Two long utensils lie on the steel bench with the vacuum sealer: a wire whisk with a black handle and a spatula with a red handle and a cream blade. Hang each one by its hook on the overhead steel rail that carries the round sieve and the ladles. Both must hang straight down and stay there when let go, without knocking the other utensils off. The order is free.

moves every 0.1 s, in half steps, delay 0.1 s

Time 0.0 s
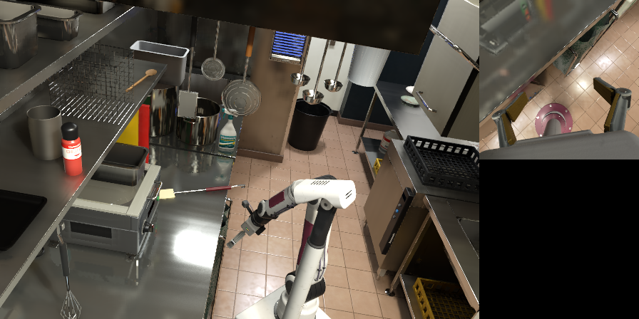C533 R546817581471589535561489578144

hold
R487500496500500502500
R468498494503498504500
R445496488505496507500
R428494484508494509500
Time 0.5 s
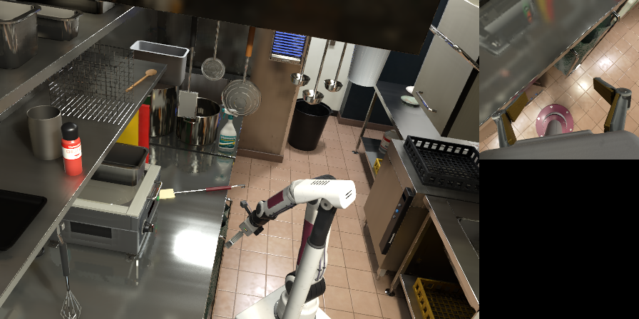C533 R542817580470588536561489578144

R410492475509494513500
R392486468511494516500
R381482462512492518500
R376478457512492520500
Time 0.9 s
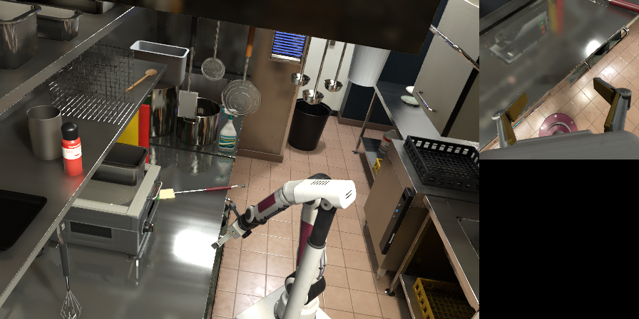C533 R526816576462583540559489580144

R374476451512490522500
R376472447513490524493
R379472442511490526500
R380470440511490526484
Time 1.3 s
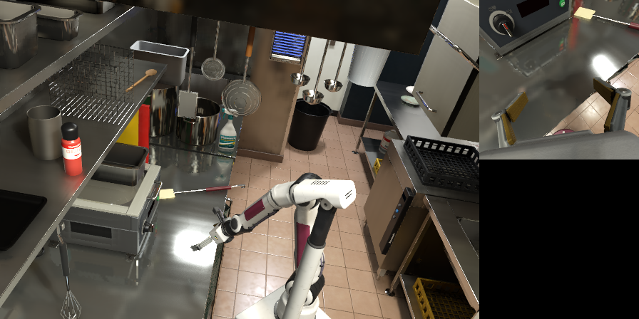C533 R504813568450574544556489582144

R384472437511490526500
R387472434511488526485
R391470432512488528500
R394470427512488528490
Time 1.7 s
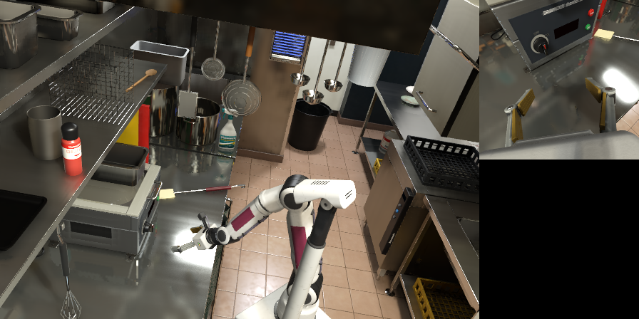C533 R483808557437562546553492584118

R398468424512488528500
R401468421512488528491
R405466419510488531500
R406466416510488531490
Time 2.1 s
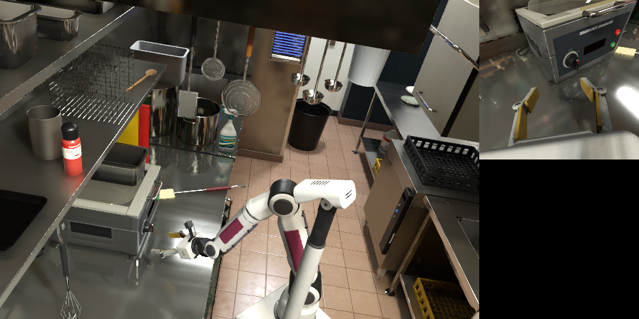C533 R464802543424547545549494587099

R412464413510488531500
R415464410512488532490
R419462406512488532500
R422464403513486534492
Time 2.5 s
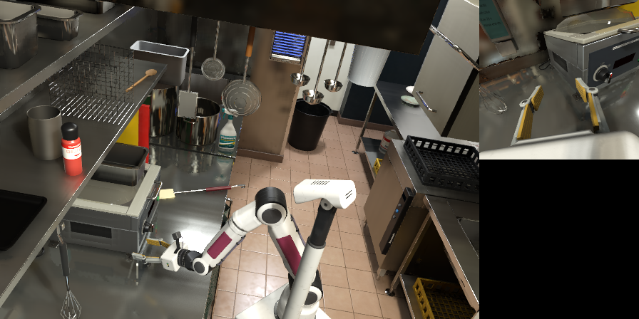C533 R447796527414528543543497590078

R428462400511486535500
R434462399511486535500
R437458396511488535500
R441458393513488536500
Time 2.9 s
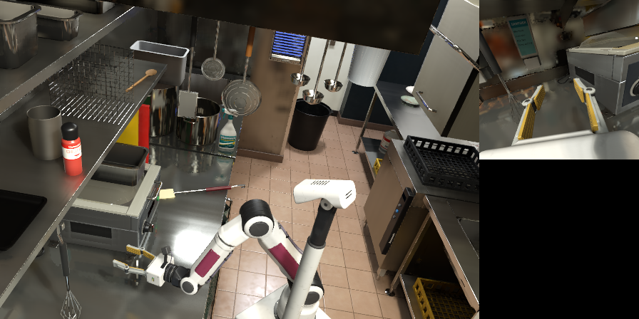C533 R434789508407506537537499593070

R444458391511488537500
R448458390512486539500
R453458393512486539500
R456460399511488537500
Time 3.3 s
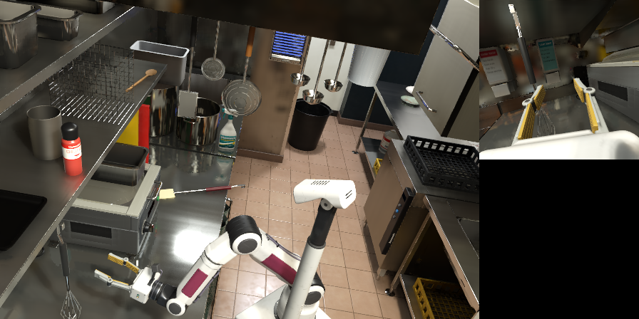C533 R424781488406482529530500595070

R458466419508490531500
R456474441505492524500
R465486468503494514500
R481494485
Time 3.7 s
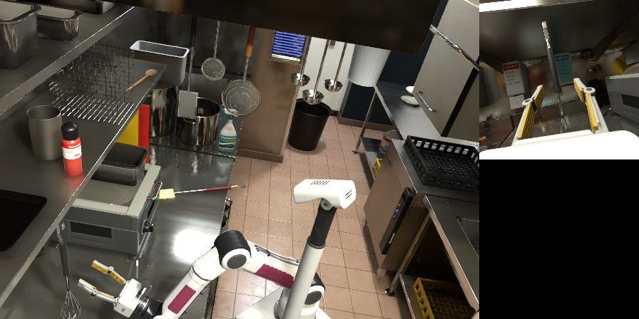C533 R415775474410464523525500597070

hold
hold
hold
hold
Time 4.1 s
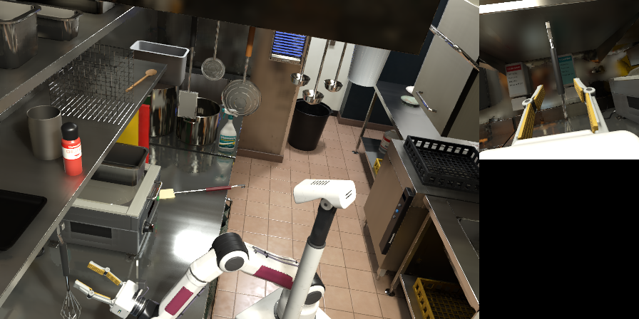C533 R414774473410462522524500597070

R477500507
R456500513500502502496
R440500518
R440500516500502500487
R442500517
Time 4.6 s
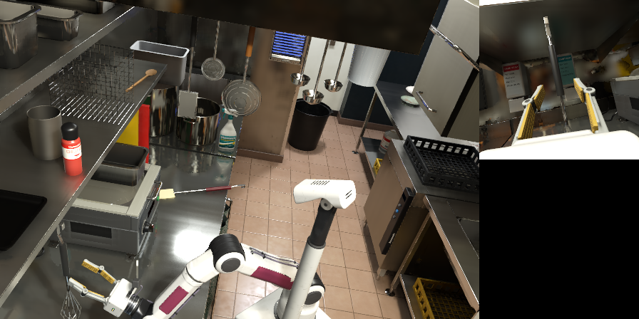C533 R408774474411461523525500597070

R446500515500500500494
R454502513
R463500509
R475500507
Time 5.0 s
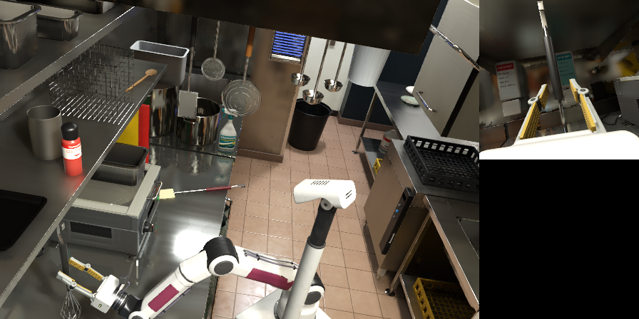C533 R397774477411461523525500597052

R482500503
hold
hold
hold
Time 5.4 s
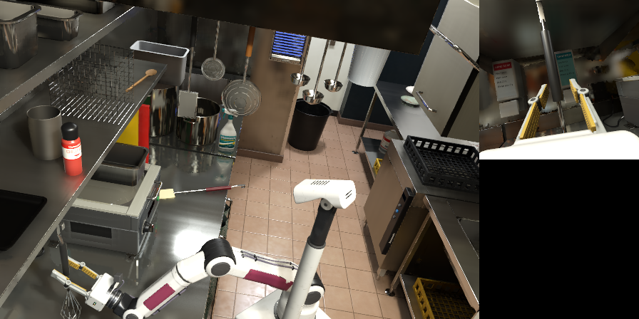C533 R394774478411461523525500597052

R500500500500500498460
R500500500500500498460
R500500500500500500460
hold
R500500500500500500460
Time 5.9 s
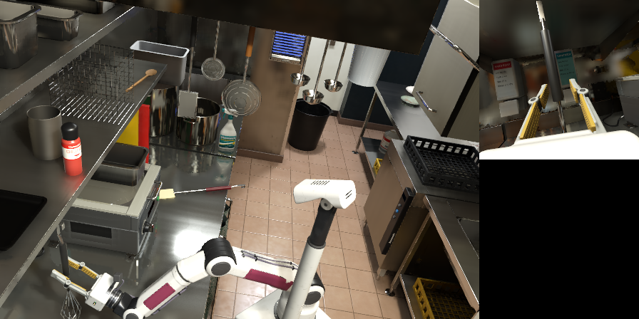C533 R394774478410462523525500597044

R500500500500500500479
R500498500
R500494500
R502488500
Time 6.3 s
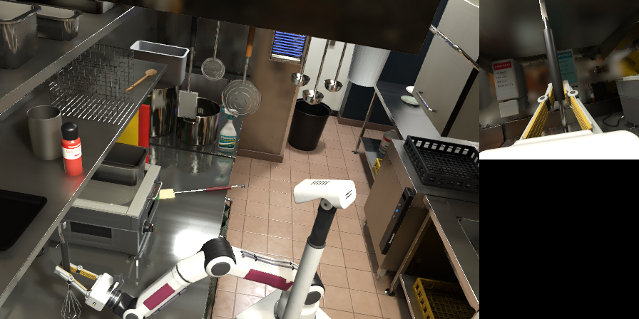C533 R393774478411462523525500597019

R520486498
R540488496
R566490493
R578490493
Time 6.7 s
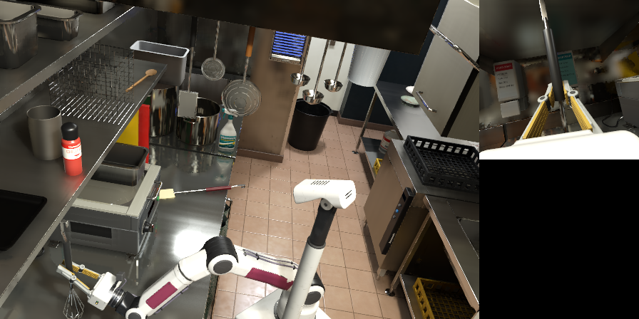C533 R397772478410462523525500597019

R576486493
R562486494
R536488497
R516494497
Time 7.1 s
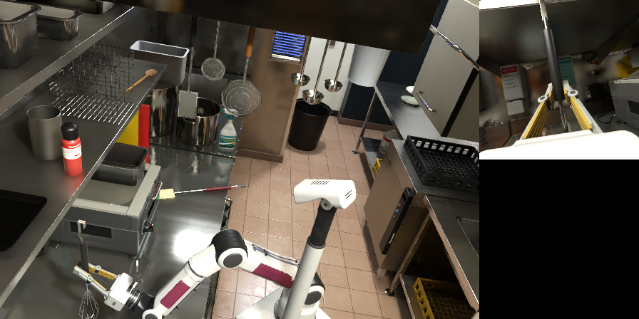C533 R410771477410462523525500597019

hold
hold
hold
R517478513500506502500
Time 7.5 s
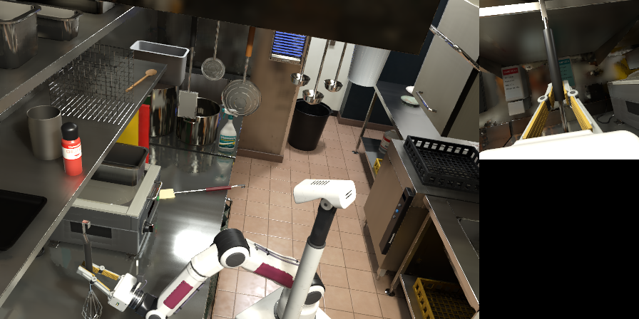C533 R412770476411462523525500597019

R536452528502512502500
R550422549503522504500
R553408565501530506500
R556398579501536506500
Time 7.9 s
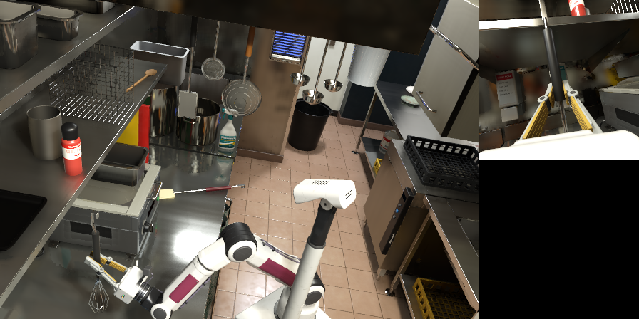C533 R419761482413460530533499594019

R559392584501538506500
R564388589499540506500
R566390587499540506500
R568392587499540504500
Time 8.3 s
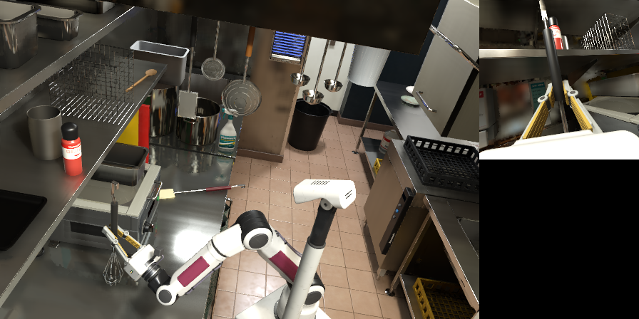C533 R430741498424457549555500584019

R570394586498538502500
R574394586496536503500
R578396585496536503500
R581398582496536503500
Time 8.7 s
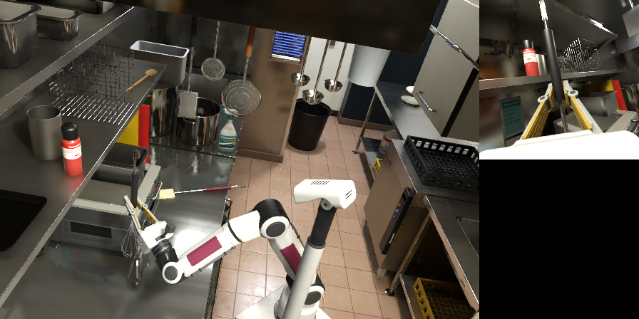C533 R443721514438457566573501569019

R583400582494534503500
R587400579494532503500
R589402579494532501500
R592404576496532499500
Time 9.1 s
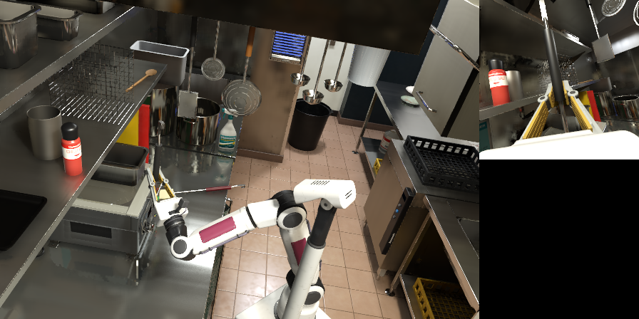C533 R459703529454459579585504552019

R594406575494532499500
R598410573494530499500
R599412570494528499500
R605412569496528499500
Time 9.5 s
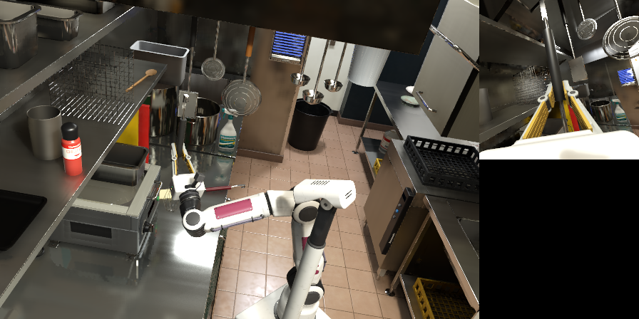C533 R476686543470462588594504534019

R607412567496528499500
R610414562494528499500
R611416560494526499500
R613420558496526499500
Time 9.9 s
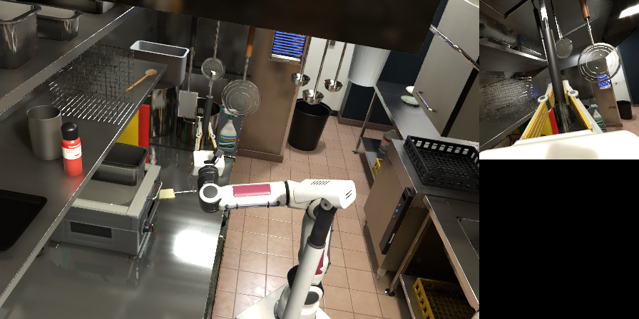C533 R496669555485466593599504517019

R617422557496524499500
R618424552495524497500
R624422549495524497500
R623420543497526496500
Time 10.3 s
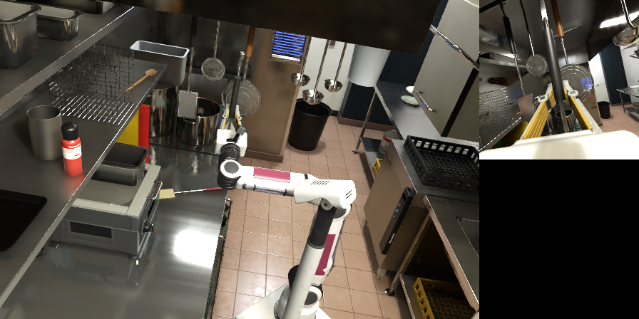C533 R518655565499469595600502501019

R621416536502524498500
R610412523507522497500
R597410518513520495500
R570418525511516496500
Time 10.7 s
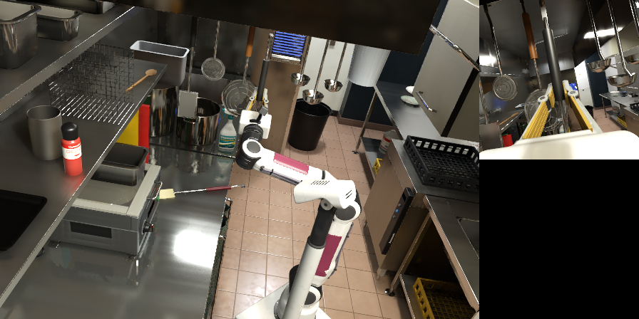C533 R540639571513467594599499487019

R546430540510510498500
R523448557
R513460569
R507472578
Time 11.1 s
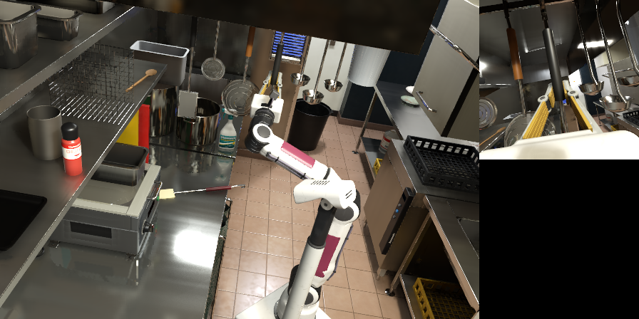C533 R548627579518462591598499480019

R507480580502500498500
R508486582500500500500
R505482578
R506464562
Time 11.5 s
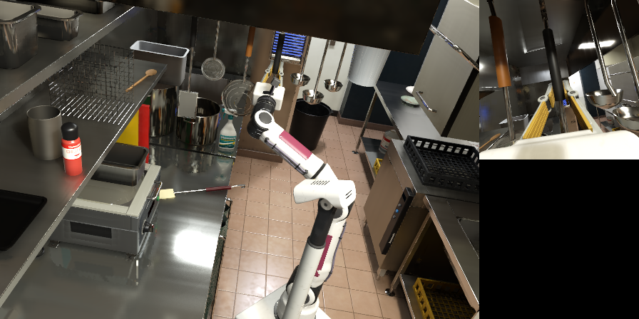C533 R550623594518462591598499480019

R506444544500498500500
R506432521
R503434507
R504448499
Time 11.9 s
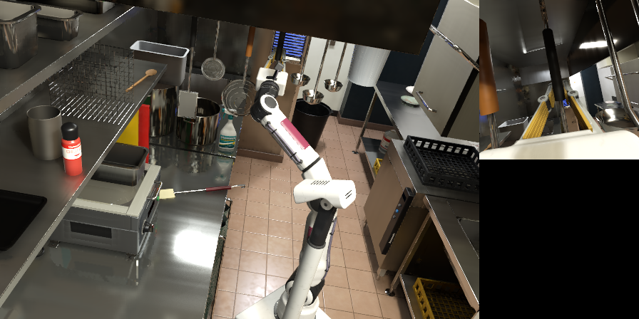C533 R552612602518463591598499480019

R504462497
R504480497
hold
R500498500
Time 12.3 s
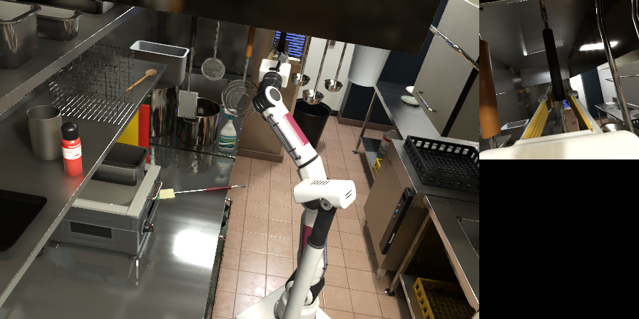C533 R552606601518462591598499480019

hold
hold
R489500494
R479500486
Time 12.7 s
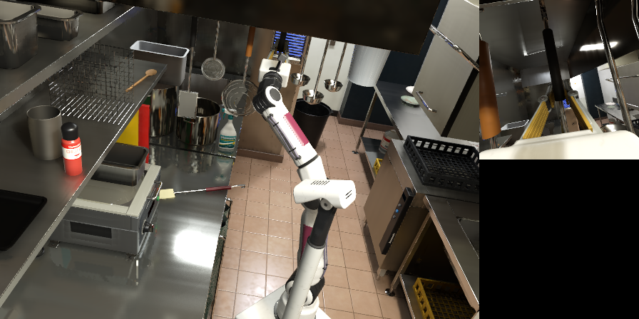C533 R552606601518462591598499480019

R473500477
R480500471
R488498468
R496500468
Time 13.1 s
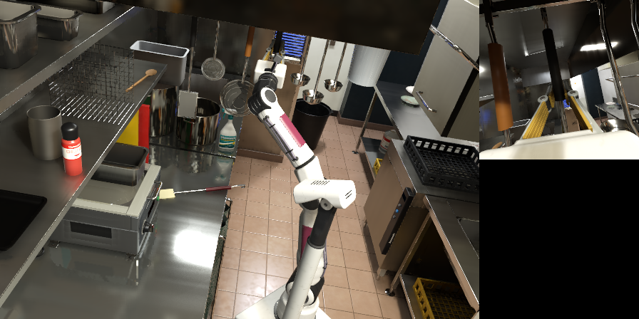C533 R548606597518462591598499480019

R499500474
R498502480
R497508486
R500510490
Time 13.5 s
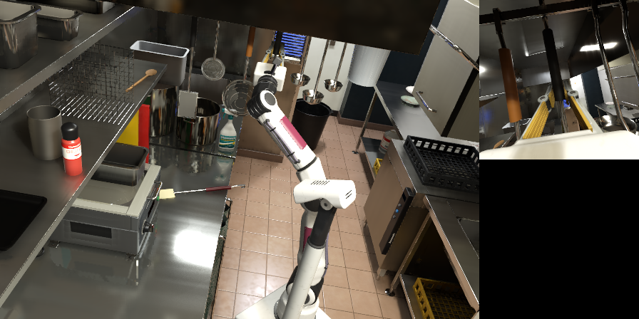C533 R547607593518462591598499480019

R503514493
R500516498
R498516500
R498516502
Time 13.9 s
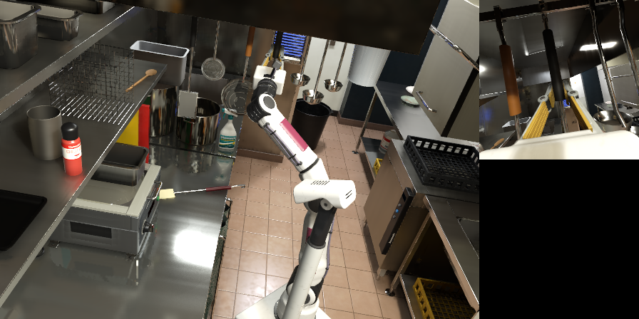C533 R547609592518462591598499480019

R501516504
R501514506
R501510504
hold
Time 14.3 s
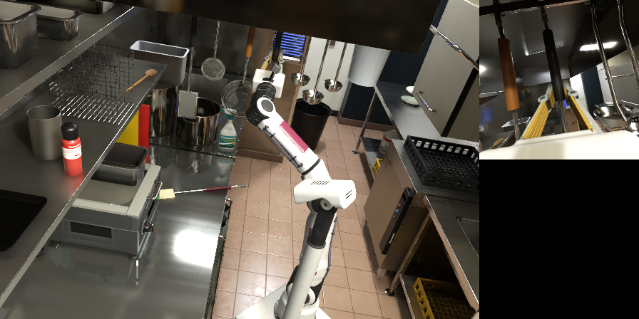C533 R547612592518462591598499480019

R500504500
hold
hold
hold
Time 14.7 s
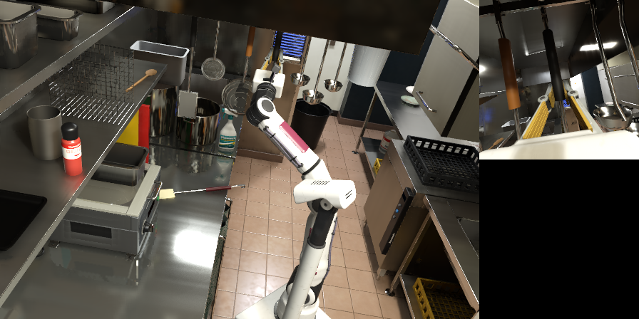C533 R548612592518462591598499480019

hold
hold
hold
hold
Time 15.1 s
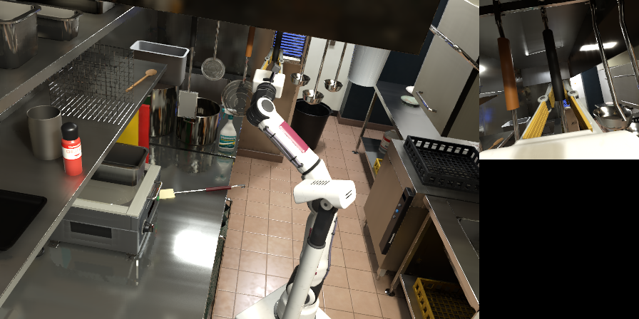C533 R548612592518462591598499480019

R500500500500500500500
hold
hold
hold
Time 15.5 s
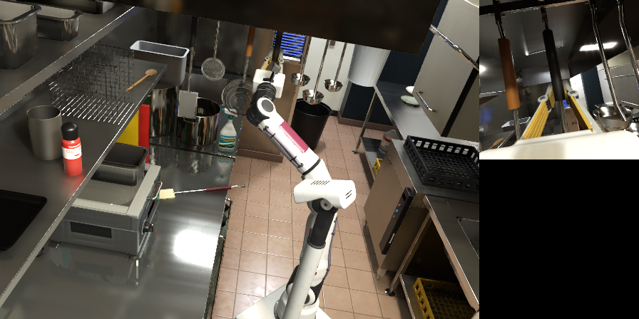C533 R548612592518462591598499480019

R500500500500500500520
hold
hold
hold
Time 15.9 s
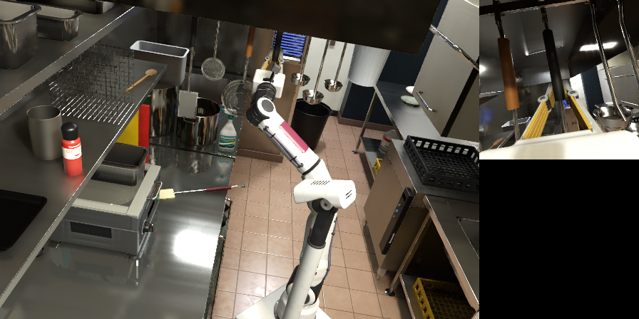C533 R548612592518462591598499480020

hold
hold
R499502496
R496516478
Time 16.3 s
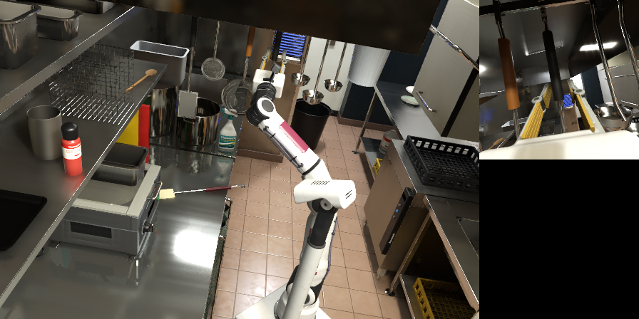C533 R548612592518462591598499480039

R490530457
R487540441498498500500
R480542439
R462548442498494492500
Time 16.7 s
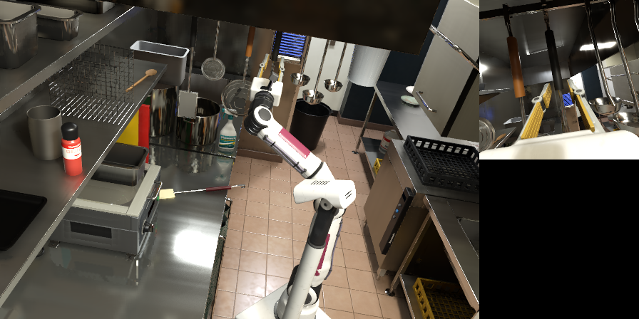C533 R546617584517462591598499481039

R435556449497488484500
R409568452497482476500
R390580456496476470500
R383594462495474466500
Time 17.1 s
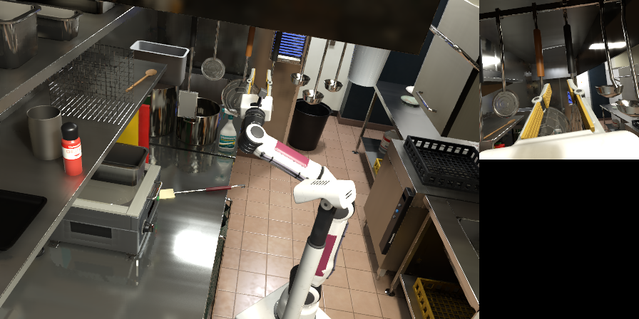C533 R533628575505462592599488489039

R384606471493474465500
R389616483491476465500
R397624494492476467500
R408630508490478467500
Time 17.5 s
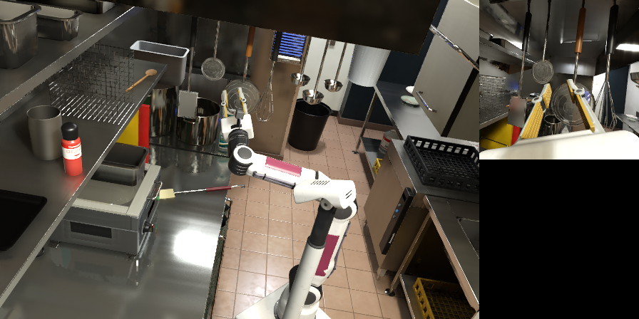C533 R512648570483466593594467505039

R419636522488482468500
R432638538486486468500
R443640552486488470500
R453636564486490472500
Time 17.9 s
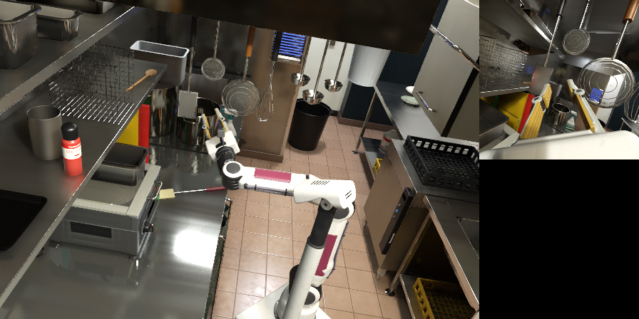C533 R497673574467478592584450518039

R462634575484490472500
R467630584484492472500
R475626592485492474500
R477622600485492474500
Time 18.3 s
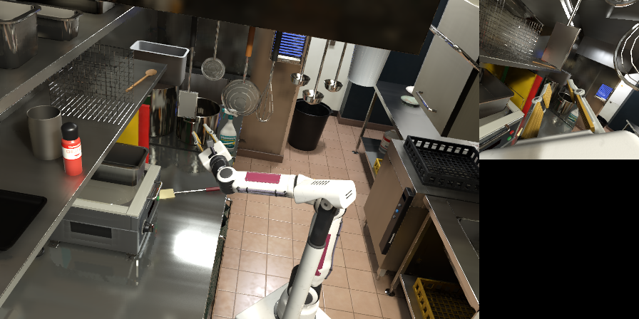C533 R490698588459492591573438527039

R484618605485490474497
R486614609485490474500
R493612611485490474500
R497610613485488474500
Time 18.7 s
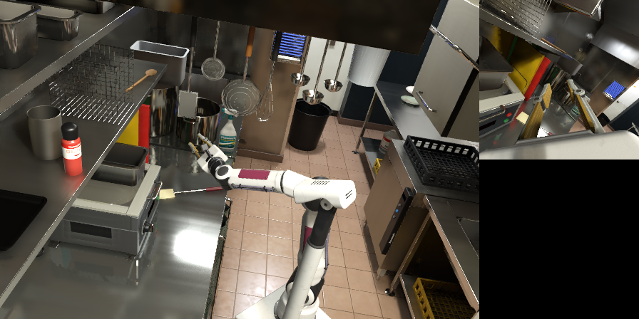C533 R487720608454507588561430537036

R506608613483488475500
R514610613483486473500
R520610612483486473500
R527612609483486473500
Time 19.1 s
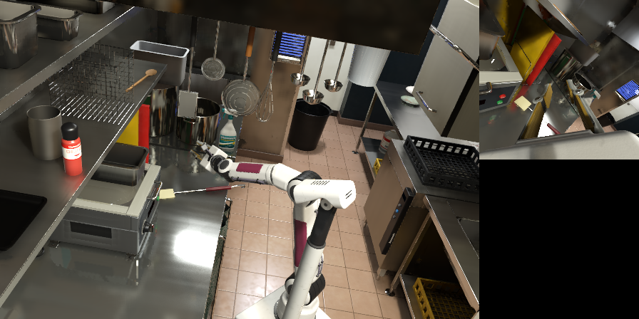C533 R488741629450525583545426550036

R535610605482486471500
R545612603480486469500
R550614600480486469500
R557612593480486471500
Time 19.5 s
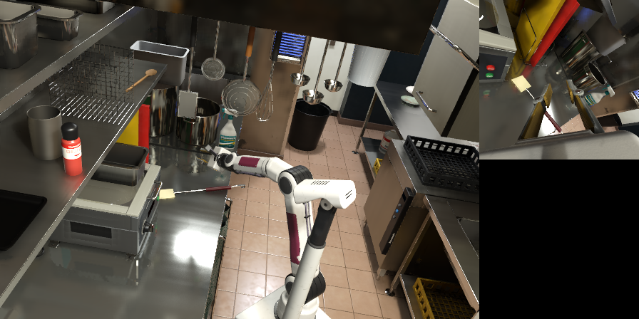C533 R495762648449544574526426562036

R559606584480488471500
R566602577482490471500
R569602572482492471500
R572602567482492471500
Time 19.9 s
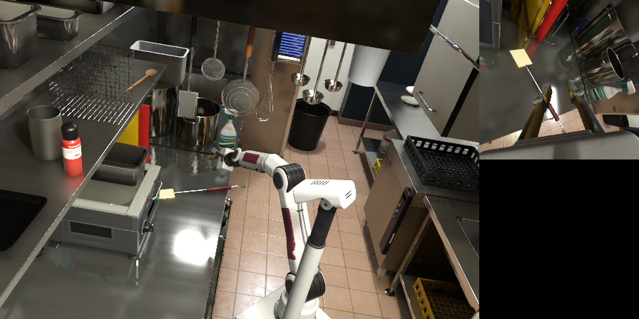C533 R506781664454562563507431572036

R574602565482492469500
R579602560484492469500
R580602558484492469500
R577596550486492470500
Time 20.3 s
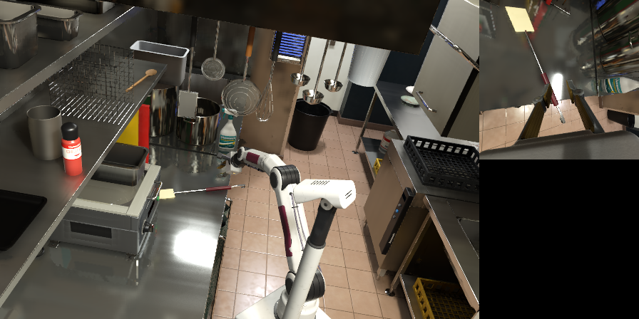C533 R520801676464577553490441580036

R572592545486494472500
R563580539489496476500
R551572533492496479500
R534560528495498485500
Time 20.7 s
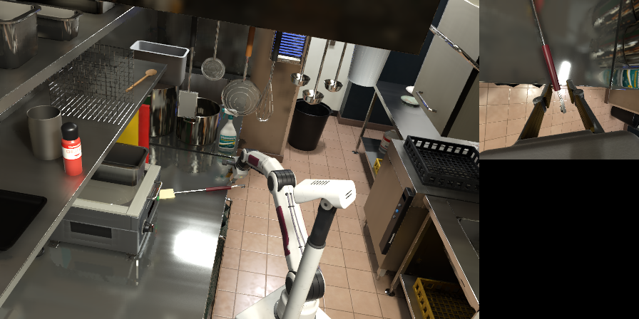C533 R533817684476586544477451584036

R521550522498498488500
R507530515
hold
R500500502
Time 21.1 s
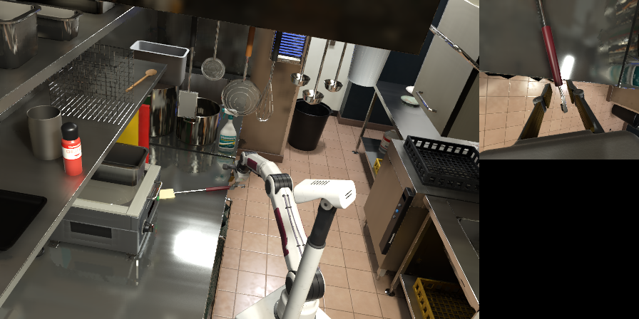C533 R537825688481589542473454585036

hold
hold
R497514507
R495528515
R493536518
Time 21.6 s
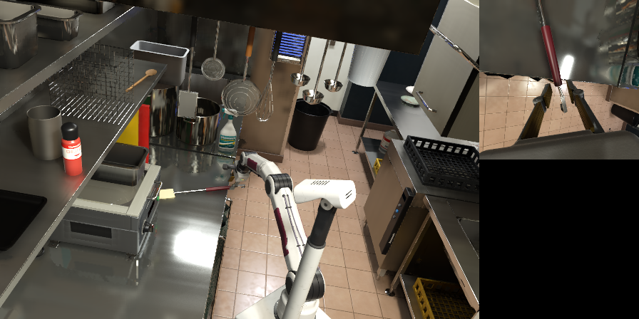C533 R537825688481588543473453584036

R495532515
R496524513
R496520511
hold
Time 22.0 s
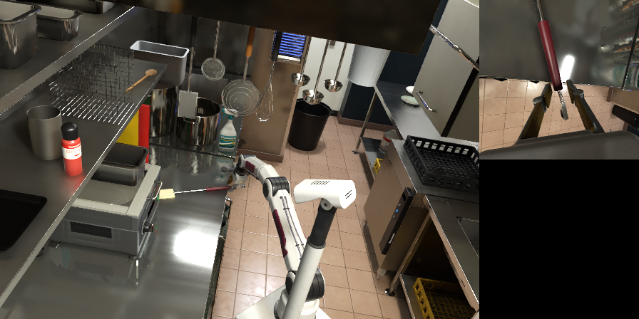C533 R536831691481589542473454584036

hold
hold
R500502500500500500463
hold
hold
